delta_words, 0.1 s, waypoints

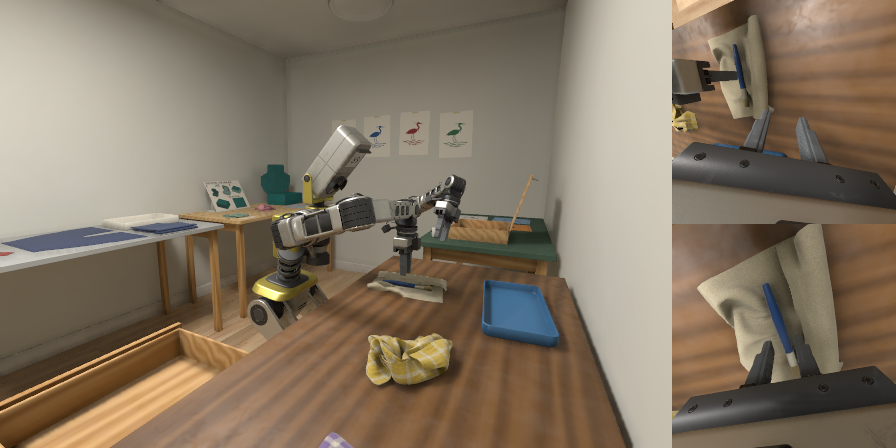R 234 344 1091, 0 100 0, 54 0 84, 29. L 387 255 1222, -31 91 -28, 68 41 61, 37. Base. Camera 1203, 0 17 99, 100 0 0

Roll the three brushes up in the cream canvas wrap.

R left 5 up 3 away 4 cw 8 L right 2 down 7 near 19 tipaway 1 cw 6 tipright 2 B499500500
